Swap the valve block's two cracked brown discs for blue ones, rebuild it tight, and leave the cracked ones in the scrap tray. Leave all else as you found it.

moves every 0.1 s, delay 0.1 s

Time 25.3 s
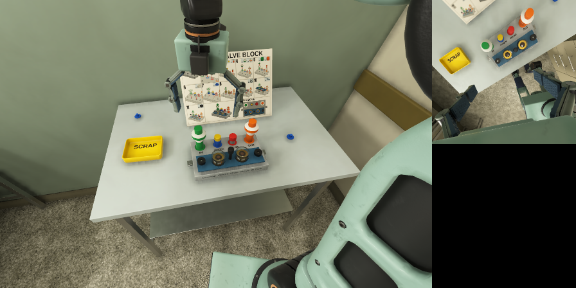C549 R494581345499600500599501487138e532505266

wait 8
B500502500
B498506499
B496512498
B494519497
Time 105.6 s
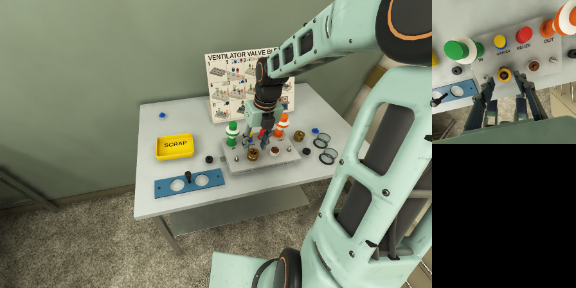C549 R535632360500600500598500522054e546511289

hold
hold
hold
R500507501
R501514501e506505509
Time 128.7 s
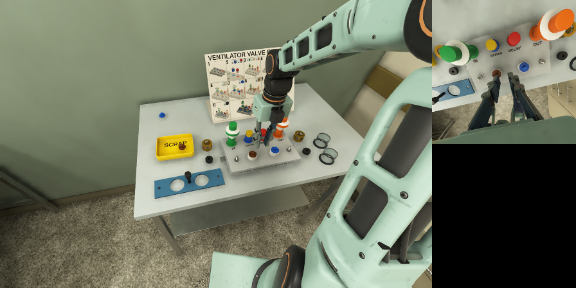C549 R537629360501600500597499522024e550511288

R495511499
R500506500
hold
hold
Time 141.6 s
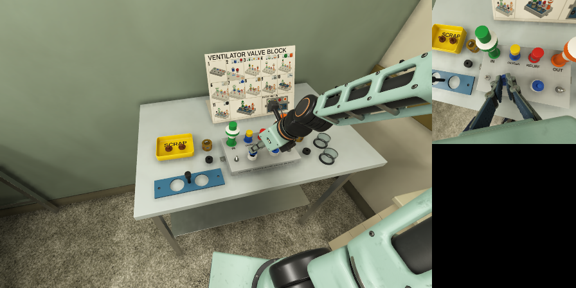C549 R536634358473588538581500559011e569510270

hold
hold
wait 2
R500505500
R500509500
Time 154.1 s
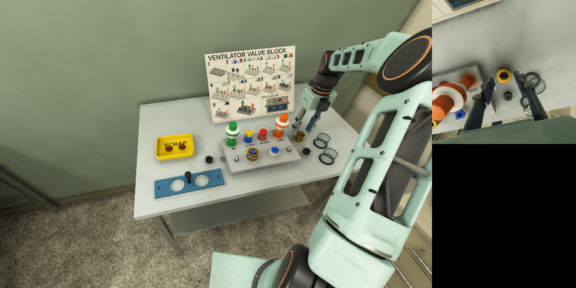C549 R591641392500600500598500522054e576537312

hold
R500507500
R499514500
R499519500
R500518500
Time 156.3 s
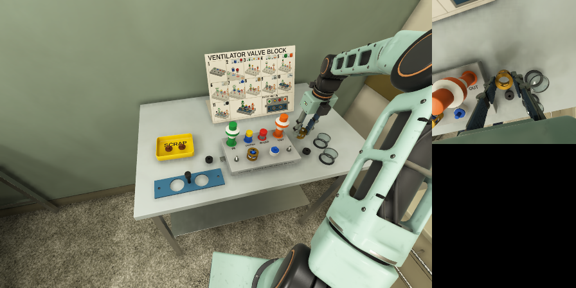C549 R588638386499600507598500522041e575527302

R472478463504499502500
R466483465504499502500
R461488468504500502500
R457495474504500502500
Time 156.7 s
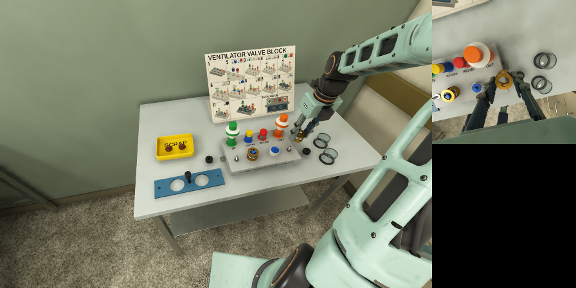C549 R573629369497599515597500522041e565513285

R458502480504500502500
R466508487504500502500
R478513494504500501500
R489514498503500501500
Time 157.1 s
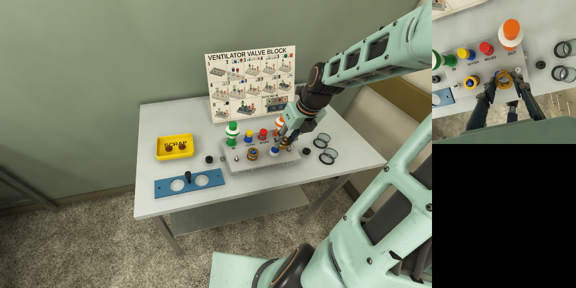C549 R559631363495598521598500522041e557509279

R496510499
R500504500
hold
hold
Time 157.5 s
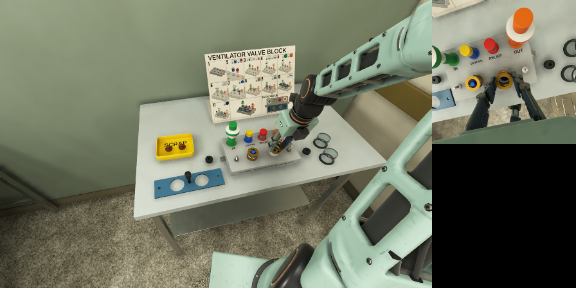C549 R558634363495597523598500522041e558510280

R500500500
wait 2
R500504500
R500508500
R499507502499500500500
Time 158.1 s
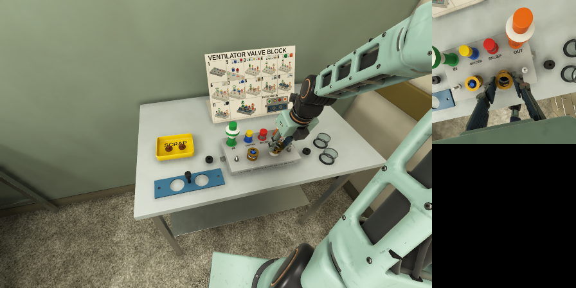C549 R558636363495597523598500522041e559510281

R499503504496500499500
R499501505491500498500
R499502505488500497500
R499503505487500497500
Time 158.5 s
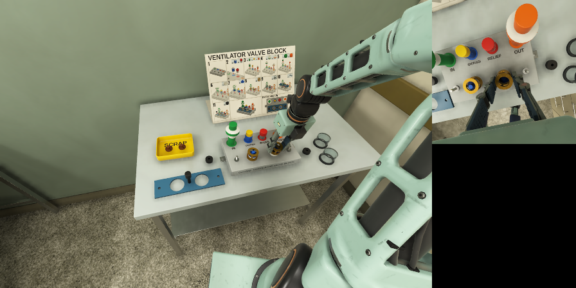C549 R557637364496599513598500522041e560513288

R499503504489500497500
R500504502494500498500
R500504500499500500500
hold
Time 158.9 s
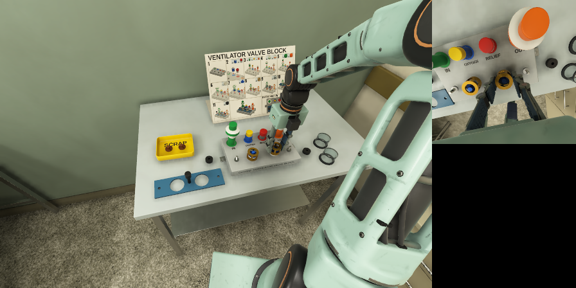C549 R557639365500600499598500522041e560517295

hold
hold
R500502499
R500504499
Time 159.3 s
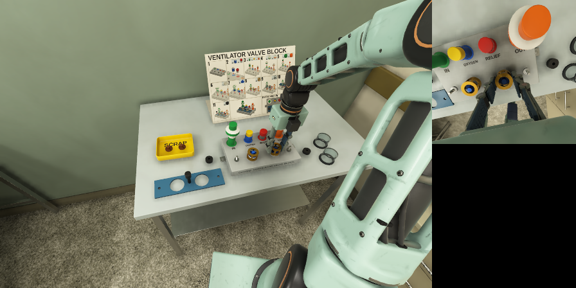C549 R557639365500600500598500522041e561517295

R500504500
R500503500
hold
R500501500500500500513
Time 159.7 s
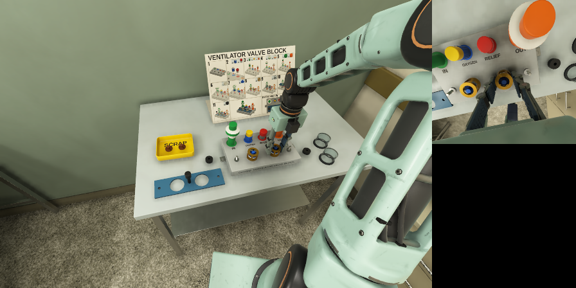C549 R557641365500600500598500522041e561517296

hold
hold
hold
hold
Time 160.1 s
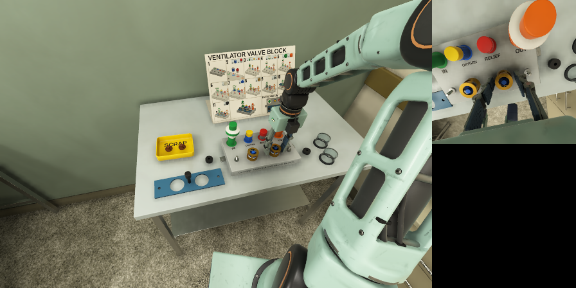C549 R557641365500600500598500522054e561517296

hold
R500488500
R502476500500500500508
R512475500
R523482499
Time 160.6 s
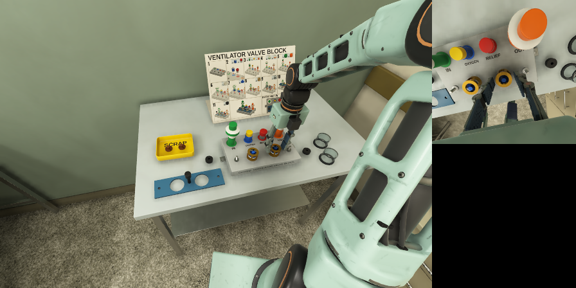C549 R558634365500600500598500522056e560515292

R536488499
R545492499e518503495
R550497499
R551499499
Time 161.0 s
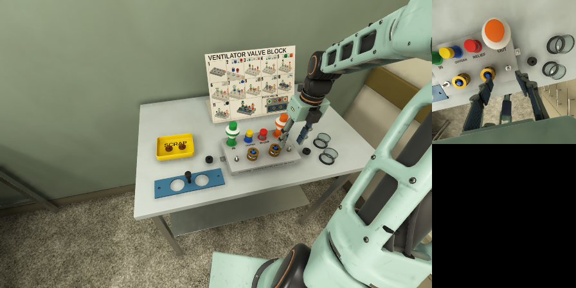C549 R574630365499600500597500522062e566516289

R550501499
R550503499
R549505498
R546507499
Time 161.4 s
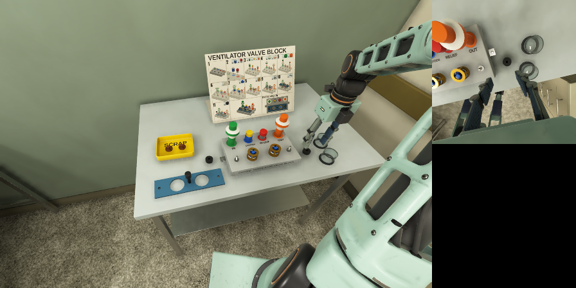C549 R596630365499600500597501522062e575520290

R539511499
R530514499
R516513500
R505510500
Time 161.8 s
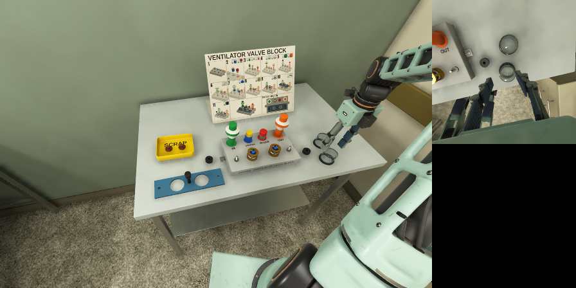C549 R611635364499600500597501522062e582525293

R500505500
hold
hold
R500500500
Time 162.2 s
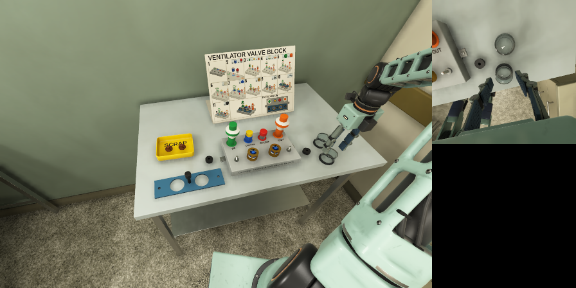C549 R612637364500600500597500522062e582525293

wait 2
R500507500
R500515500
R500521500
R500521500
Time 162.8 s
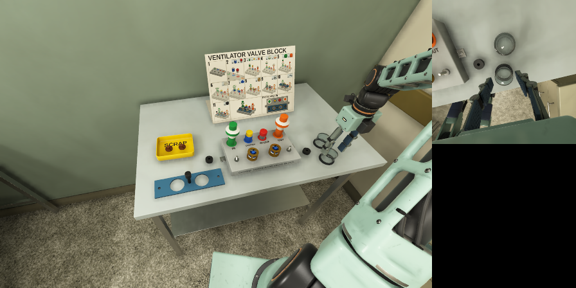C549 R612641364500600500598500522062e583527295

R499514500
R499506500
R500501500
hold
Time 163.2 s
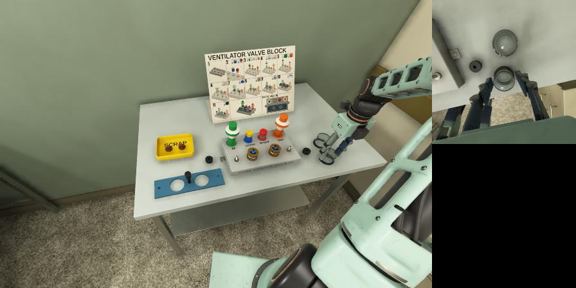C549 R612646364500600500597500522062e584529296

R500500500500500500482
hold
hold
hold
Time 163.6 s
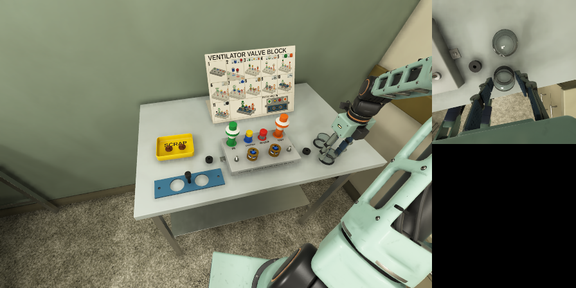C549 R612646364500600500597500522051e584529296

hold
hold
R500499500500500500494
R500496500
R498491500
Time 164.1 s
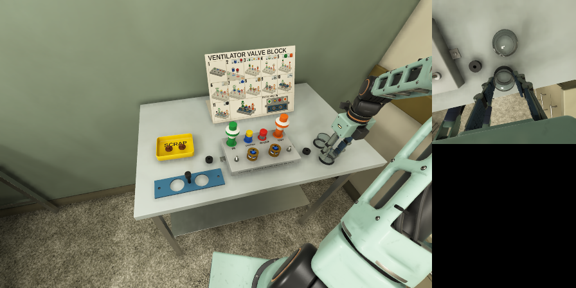C549 R612646364500600500597500522049e584528296

R490482500
R479474501e487486491
R464471501e480482490
R455474501e475481491
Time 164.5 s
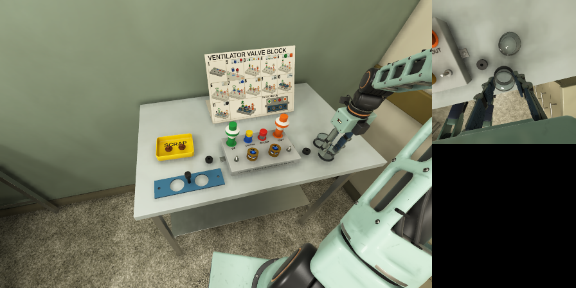C549 R605638364500600501598500522049e578523292

R448477502e473483492
R447481501
R445484501
R446487501
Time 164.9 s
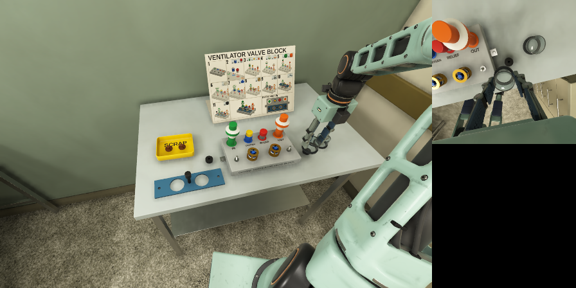C549 R583628365500600501598500522049e566515289

R447491501
R451496501
R464503501
R478508501
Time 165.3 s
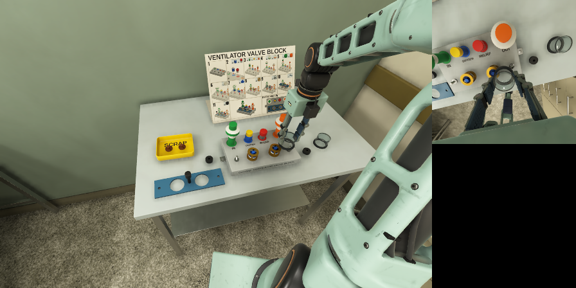C549 R560625365500600500598499522049e559513288

R490509500
R497506501
hold
hold
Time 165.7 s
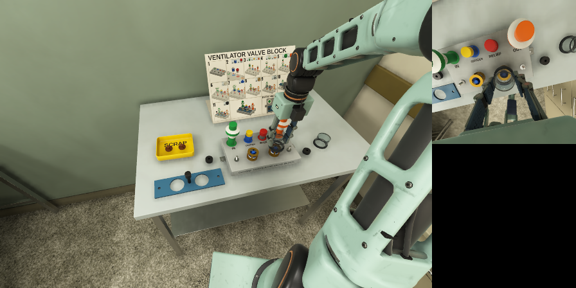C549 R557628365500600500598500522049e558514290

hold
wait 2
R500502499
R500503499
R500505500
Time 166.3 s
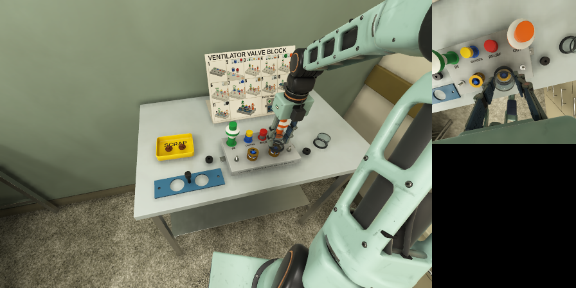C549 R557629365500600500598500522049e558514290

R500506500
R500505500
R500503500
hold
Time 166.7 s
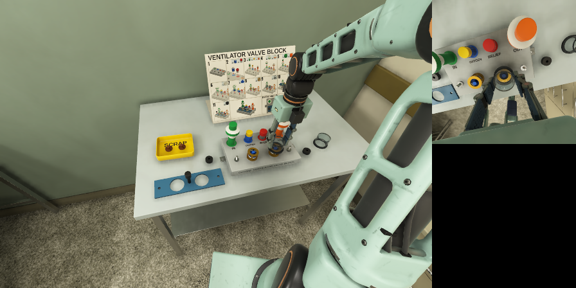C549 R557631365500600500598500522049e559514291

hold
hold
R500505500
R500511500
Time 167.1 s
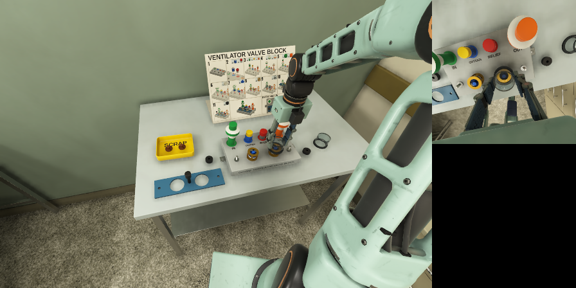C549 R557632365500600500598500522049e559514291

R500515500
R500515500
R500510500
R500504500
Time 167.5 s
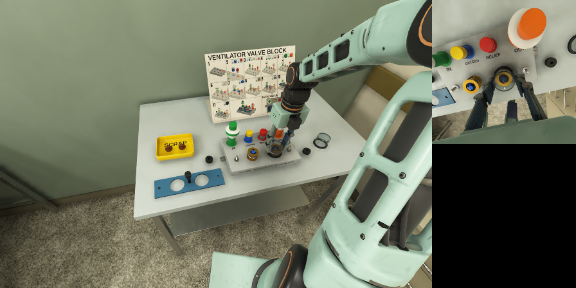C549 R557638365500600500598500522049e560516294

R500501500
R500501500500500500513
hold
hold
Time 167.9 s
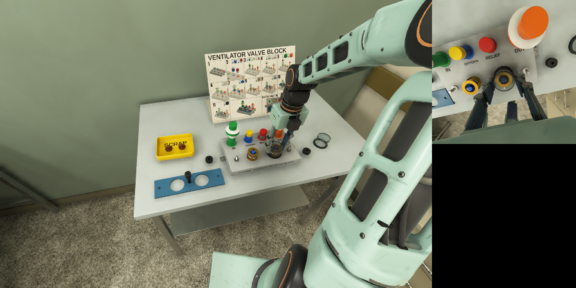C549 R557638365500600500598500522056e560516294

hold
hold
hold
R500487500
R502475500
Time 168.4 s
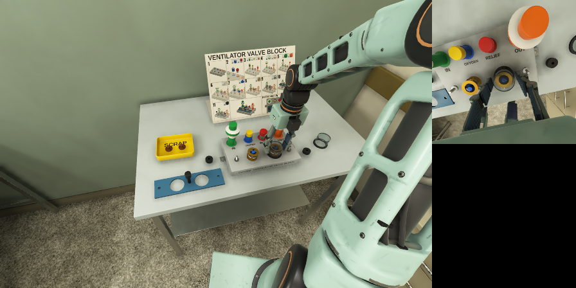C549 R557636365500600500598500522062e560516293

R511474504
R524483509
R538491514499500500500
R546495516e523512510
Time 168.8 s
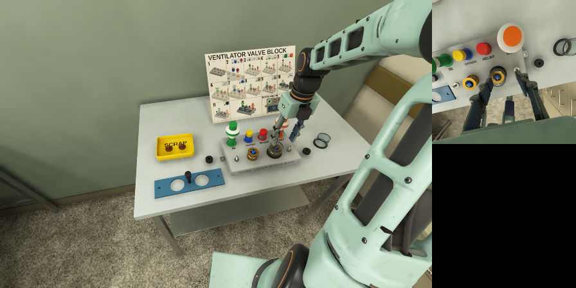C549 R567628369500600500597500522062e562516292

R549499517
R551502517
R551504517
R550505518
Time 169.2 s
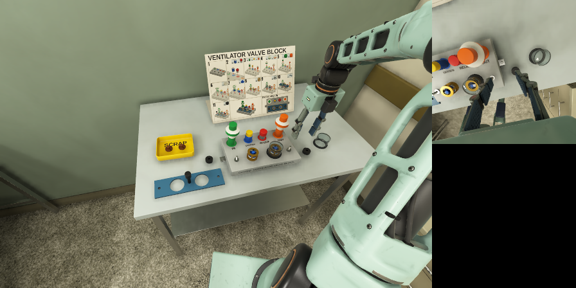C549 R588628376499600499597501522062e573523298

R549508517
R547510516
R540513514
R531514511
